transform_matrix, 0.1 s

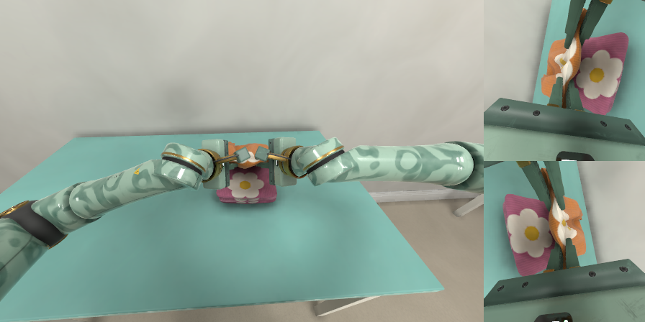R 573 -79 150, 70 41 -58, 64 -1 77, 7. L 575 -1 149, 70 -41 -58, -63 0 -77, 9. Base. Head -3 41. Camera 224 -5 462, 75 -4 -66, -6 -100 0
right matrix: -0.312 0.638 0.704 0.573 0.911 -0.008 0.412 -0.079 0.269 0.770 -0.579 0.150; gripper: 0.007
left matrix: -0.323 -0.633 0.703 0.575 -0.910 0.005 -0.414 -0.001 0.259 -0.774 -0.578 0.149; gripper: 0.009
base: 0.000 0.000 0.000
head: -0.059 0.722

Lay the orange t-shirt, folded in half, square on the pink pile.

right matrix: -0.312 0.635 0.706 0.570 0.912 -0.008 0.410 -0.079 0.266 0.772 -0.577 0.144; gripper: 0.005
left matrix: -0.325 -0.631 0.704 0.572 -0.910 0.006 -0.414 -0.001 0.257 -0.776 -0.577 0.143; gripper: 0.008
